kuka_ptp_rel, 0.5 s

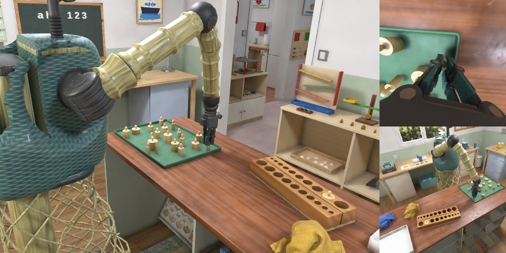R joints 121 0 20 97 -34 -31 53, 736 -48 62, -1 0 -100, -21 -98 0, 9. Torso joints 695. Base. Camera -284 -1191 727, 57 74 -36, 80 -60 3

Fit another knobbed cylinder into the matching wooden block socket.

PTP_REL {A1 1.64, A2 0.76, A3 0.22, A4 0.80, A5 0.42, A6 -0.94, A7 -0.63}
GRIP(0.0)
